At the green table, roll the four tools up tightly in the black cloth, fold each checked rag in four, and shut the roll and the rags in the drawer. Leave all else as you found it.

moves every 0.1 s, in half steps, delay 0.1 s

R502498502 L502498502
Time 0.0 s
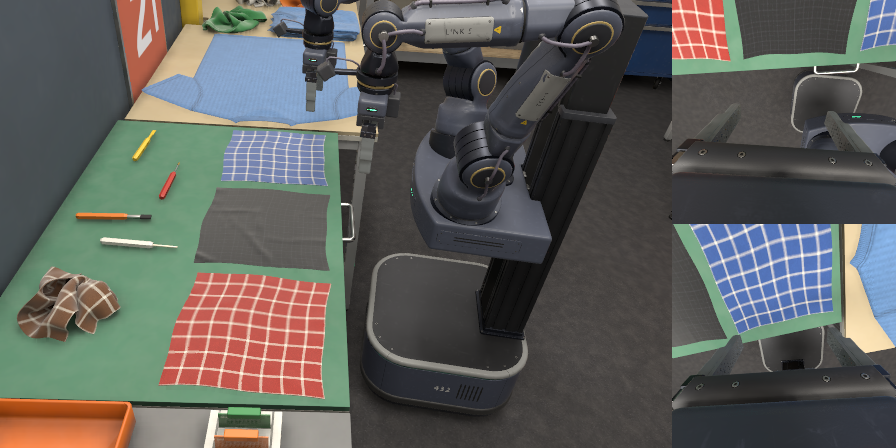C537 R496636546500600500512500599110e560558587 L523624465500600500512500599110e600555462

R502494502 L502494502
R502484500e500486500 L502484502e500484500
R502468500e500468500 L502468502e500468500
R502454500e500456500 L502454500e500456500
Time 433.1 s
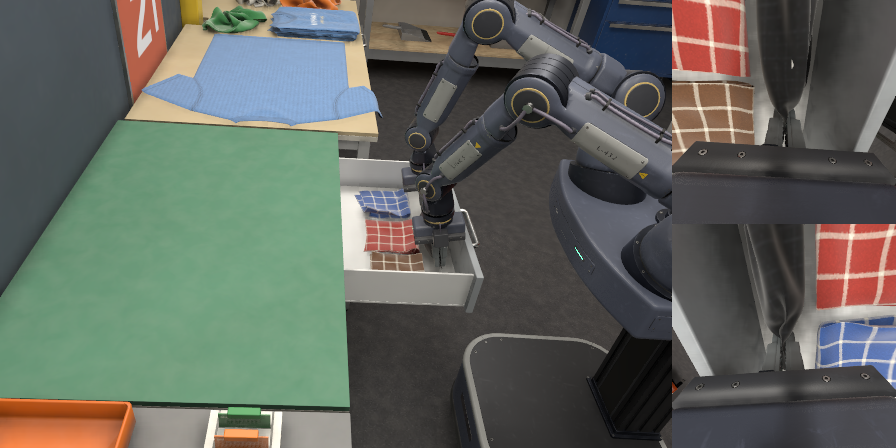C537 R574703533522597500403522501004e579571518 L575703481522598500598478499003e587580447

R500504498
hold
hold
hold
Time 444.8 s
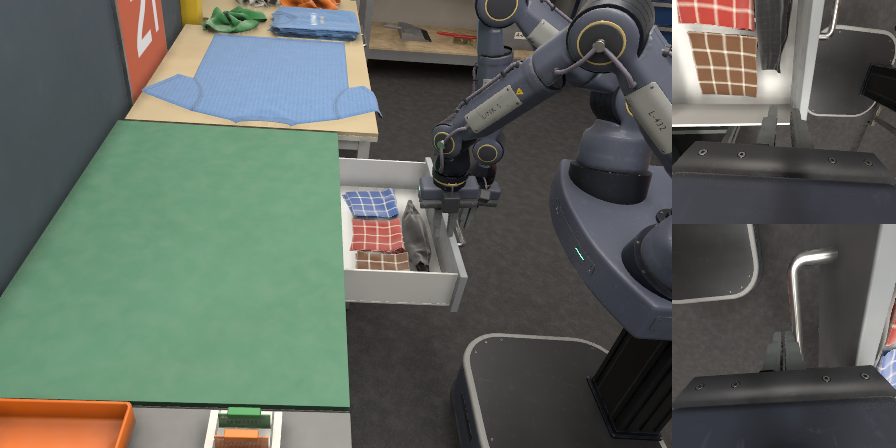C537 R592699514495600500400495501004e583564519 L568670467511599500599489499016e596550433

R452498500499502512500
R452498500499502512500
R450498500501500512500
R450498500501500512500
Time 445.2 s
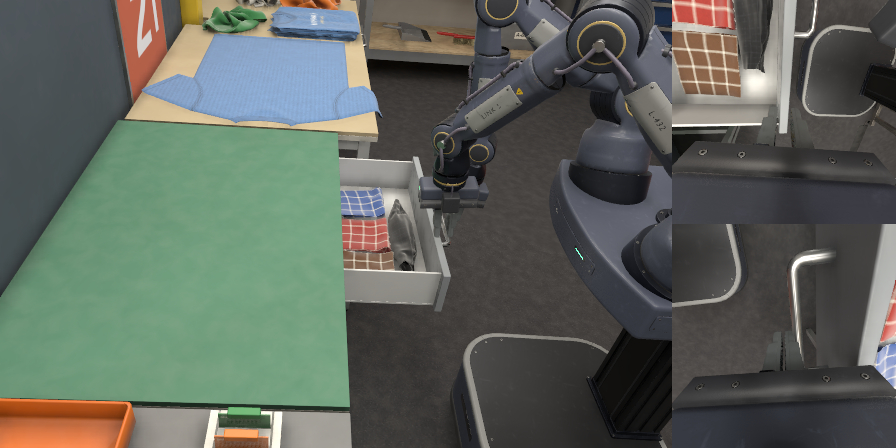C537 R583700513488599500401488501004e583564519 L568670467511599500599489499016e597550433

R452498500501500512500
R454498500501500512500e501504508
R452498500501500514500e499506508
R452498500501502514500
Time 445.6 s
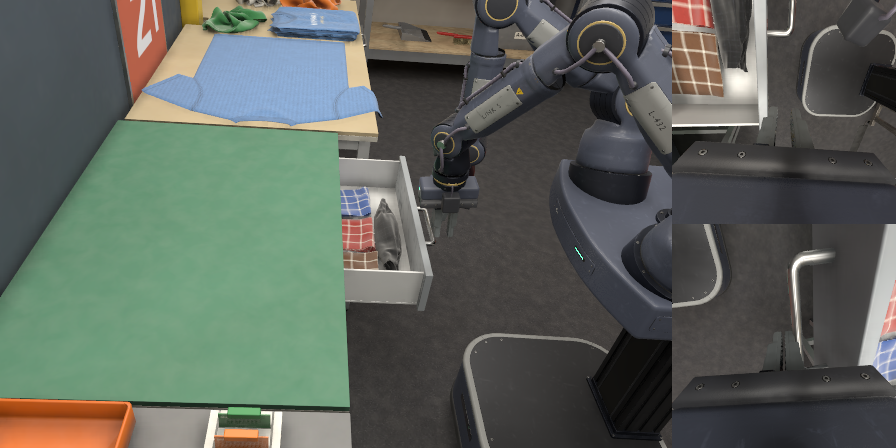C537 R573700513481598500402481501004e583564520 L568670467511599500599489499016e597550432

R452498500501502512500
R452498500501500512500
R452498500499500512500
R454498500499500512500
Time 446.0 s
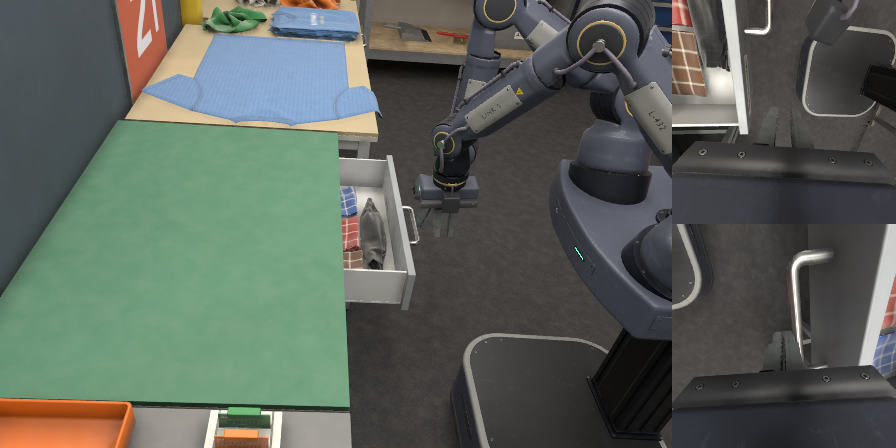C537 R564700513473596501404473501004e582566519 L568670467511599500599489499016e597550433

R454498500501500512500
R452496500501500512500
R452496500501500512500
R452496500501502512500
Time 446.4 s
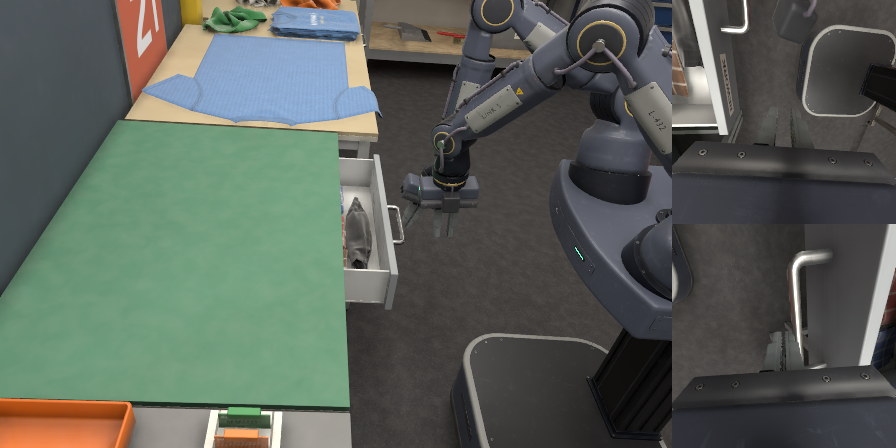C537 R555700513466594500406466501004e581567519 L568670467511599500599489499016e597550433

R452496500501502512500
R454496500501500512500
R456496500499500512500
R460496499499500512500
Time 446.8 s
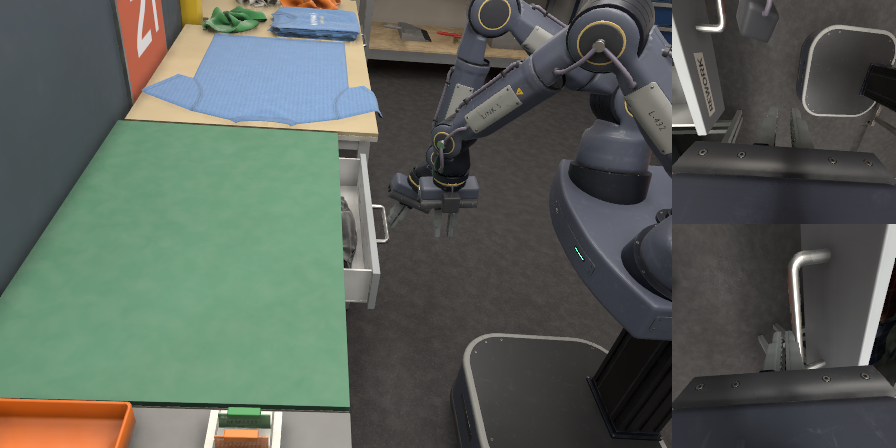C537 R545700513460591501409460501004e580570519 L568670467511599500599489499016e597550433

R462496499501500512500e497512508
R466496501501500510500
R470496501501502508500
R474496500501502506500
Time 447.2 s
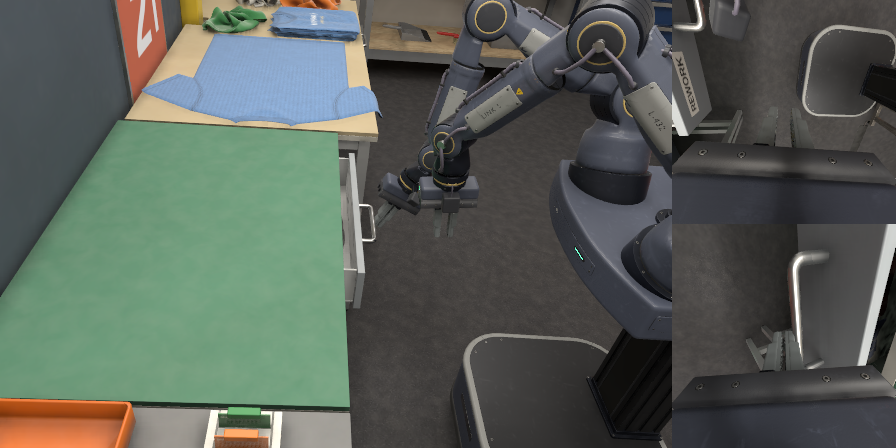C537 R538700513454589500411454501004e580572520 L568670467511599500599489499016e597550432

R476496500501500506500
R482496500501500506500
R486496499501500506500
hold
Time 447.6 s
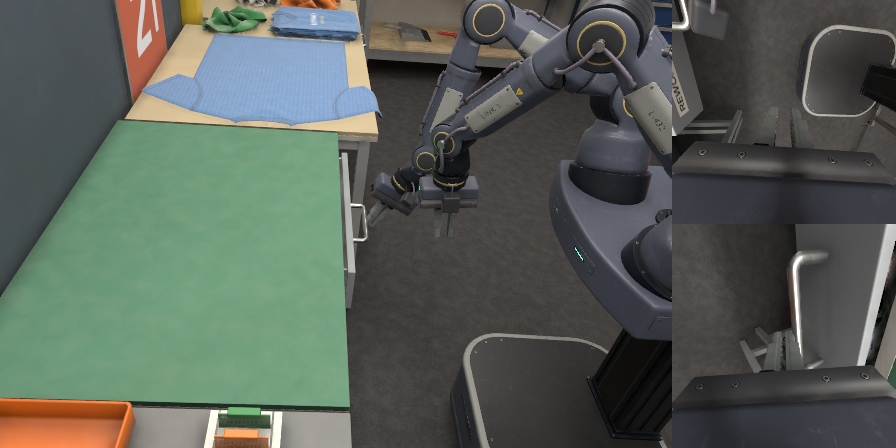C537 R534701513451587501413451501004e579573520 L568670467511599500599489499016e597550432

R496496500
hold
hold
hold
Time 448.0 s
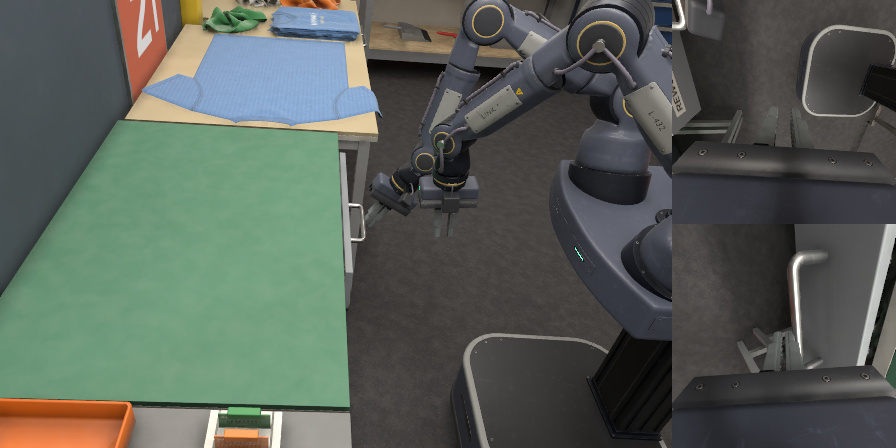C537 R533701513450587501413450501004e579573520 L568670467511599500599489499016e597550432

R498496500
R494496501
R490496501
R488496501
R490496501
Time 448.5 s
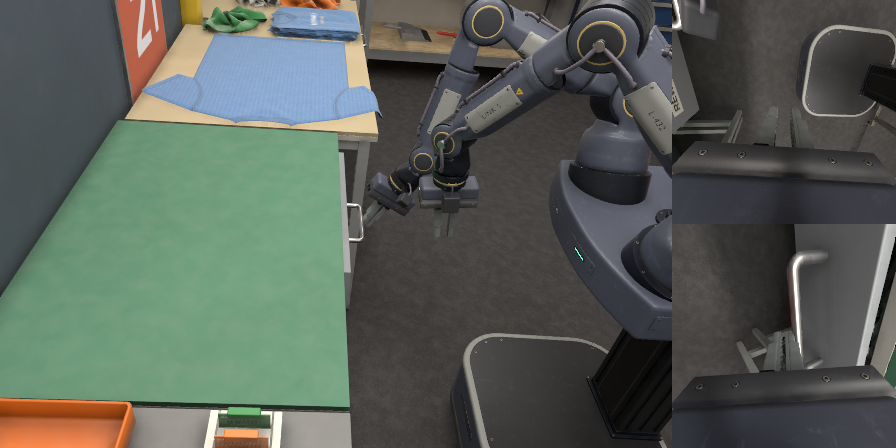C537 R531701513450587501413450501004e579574520 L568670467511599500599489499016e597550432

R490496501
R490496501
R490496501
R492496499
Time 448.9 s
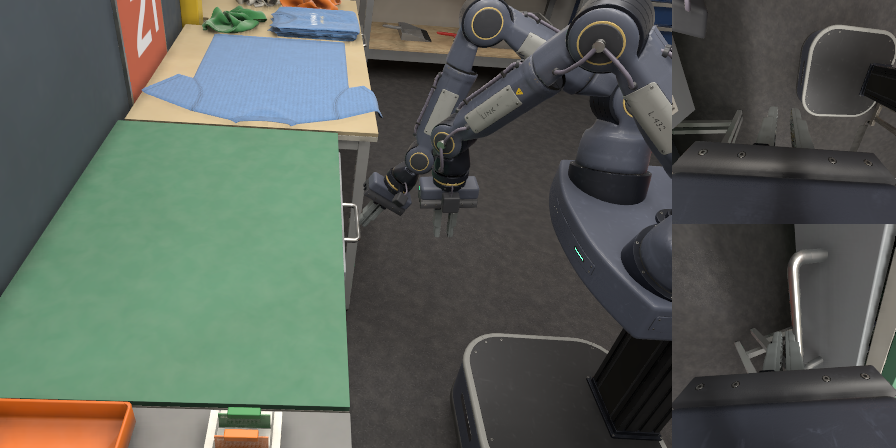C537 R529700513450587501413450501004e579574519 L568670467511599500599489499016e597550432

R494498497
R494500499
R494500499
R494498501
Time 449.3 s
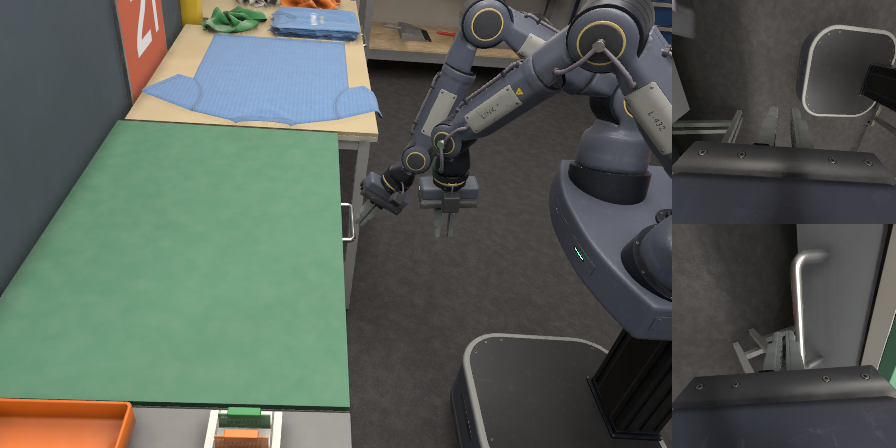C537 R527700513450587501413450501004e578574518 L568670467511599500599489499016e597550433

R492496499
R492498499
R490498499
R502498500500500500500
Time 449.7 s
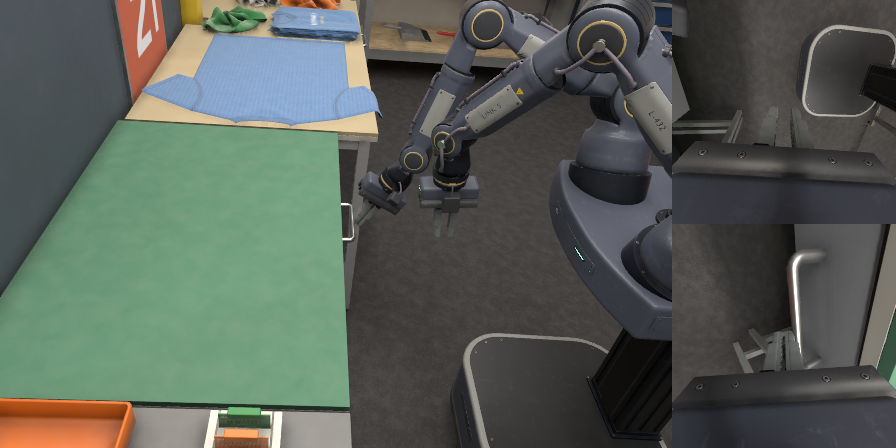C537 R527700513451587501413451501003e578574518 L568670467511599500599489499016e597550433

R502498500500500502500
hold
hold
hold
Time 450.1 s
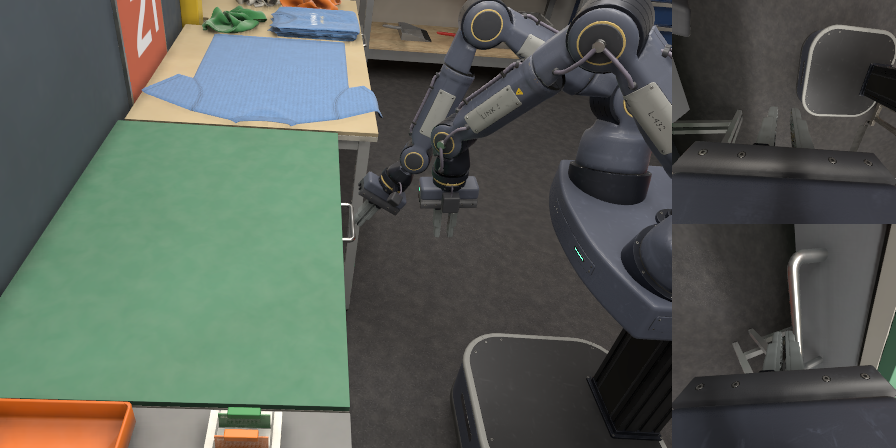C537 R527700513450587501413450501004e578574518 L568670467511599500599489499016e597550432

hold
R532480503500500496540 L502498498500500500540
R563464509499500490540 L502498498500500500540
R578452516499500484540 L502498500500500500540
R576450520498500478540 L502500500500500500540
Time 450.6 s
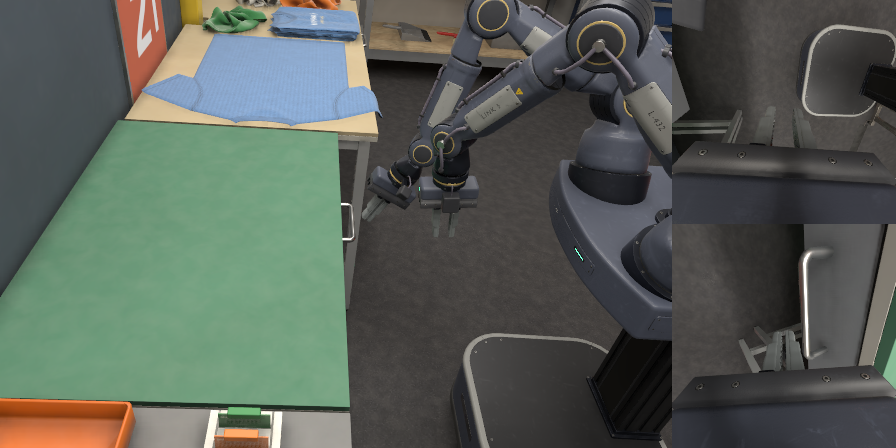C537 R536695515455589500411455501004e582566520 L568670467511599500599489499036e597550432

R568446524500500474540 L502500500500500500540
R569442528500500472540 L502498498500500500540
R565440533500500472540 L502498498500500500540
R563442537500500472540 L502498498500500502531
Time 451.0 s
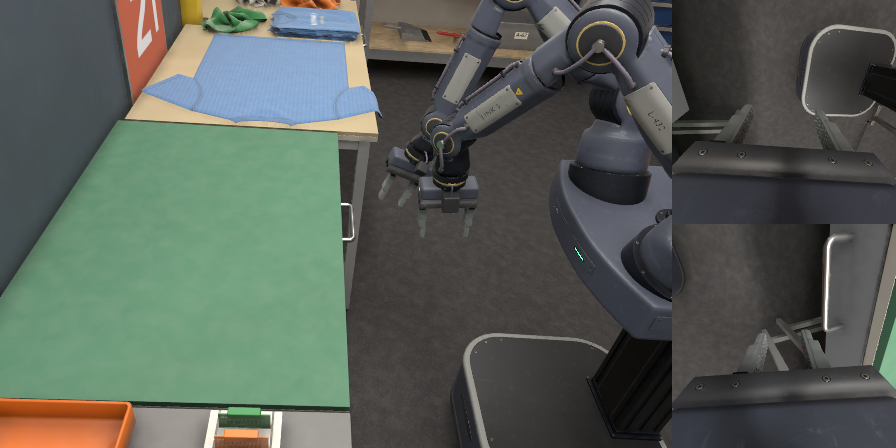C537 R550683520472596500404472501059e591552520 L568670467511599500599489499093e597550432

R560444543502500472540
R558446549501500470537
R555446552499500470500e532466497
R551448552500500472500e528472500
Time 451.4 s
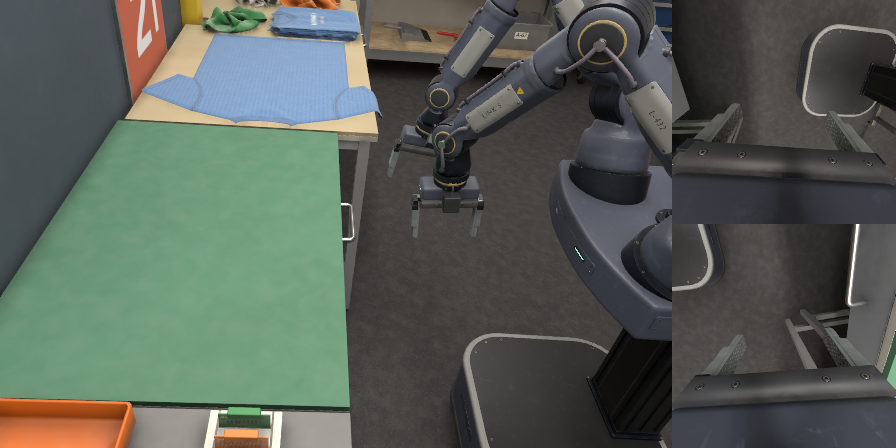C537 R561672530492600500400492501110e599543520 L568670467510599500599490499110e597550433

R535466533500500482500
hold
R502498502
hold
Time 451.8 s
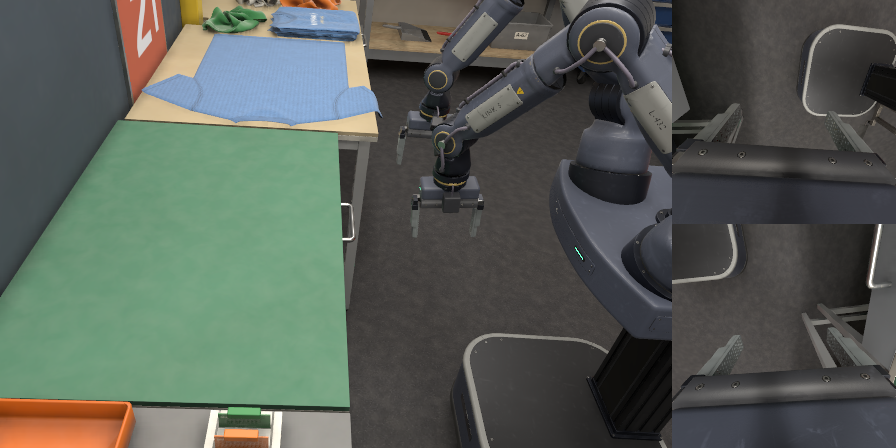C537 R566668534500600500400500501110e601541520 L568670467510599500599490499110e597550433

hold
hold
hold
hold
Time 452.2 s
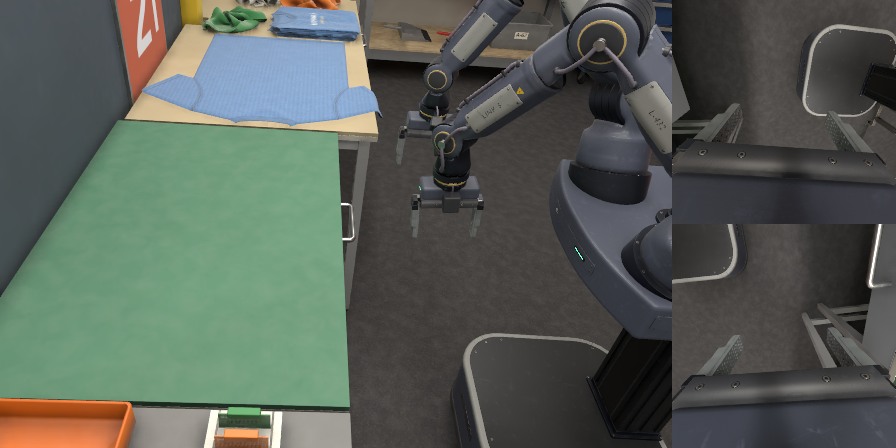C537 R565668534500600500400500501110e601541520 L568670467510599500599490499110e597550433

hold
hold
hold
hold
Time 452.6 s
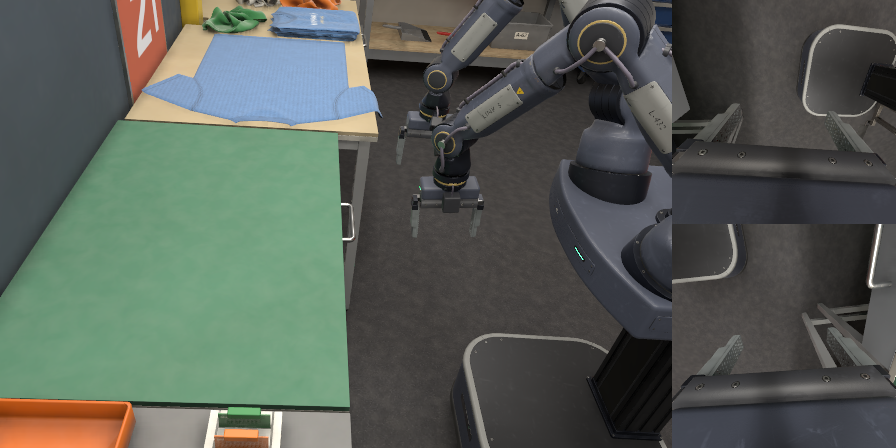C537 R565668534500600500400500501110e601541520 L568670467510599500599490499110e597550433

done
